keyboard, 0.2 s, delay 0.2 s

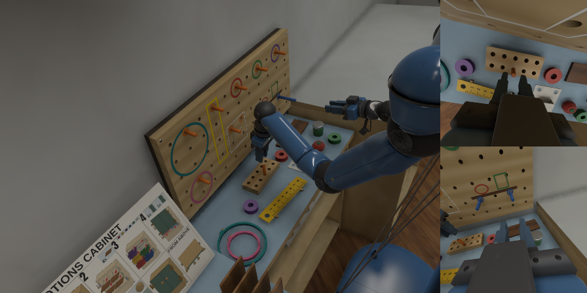R 307 787 1104, -71 23 67, 69 1 73, 25. L 14 886 975, -13 99 9, 57 1 82, 25. Base. Camera 1016, -11 64 76, 99 17 0

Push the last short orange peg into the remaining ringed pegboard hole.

L> d1 f5 l1
